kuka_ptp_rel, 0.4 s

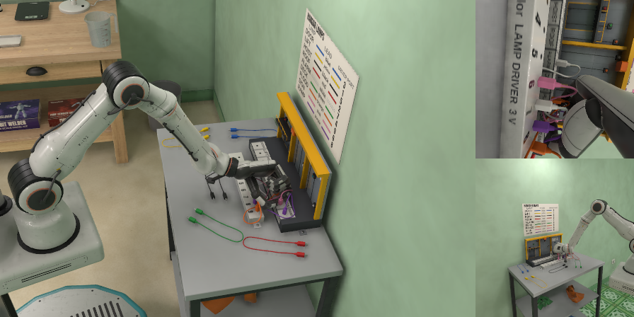R joints -4 44 107 62 -56 -72, 766 -129 853, 29 -81 -51, 96 27 11, 12, tips 24 43 155, 24 91 157, 9 62 101, -14 57 93, -30 56 84. Torso joints 510. Base. Camera 66 -1074 2033, 37 66 -65, 89 -45 4

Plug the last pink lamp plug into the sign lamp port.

PTP_REL {A1 -0.16, A2 -0.14, A3 -0.03, A4 0.28, A5 0.08, A6 -0.27}
GRIP(13.1)
SET_index({index_x 0.2, index_y -1.7, index_z 0.4})
SET_middle({middle_x 0.0, middle_y -0.4, middle_z 2.6})
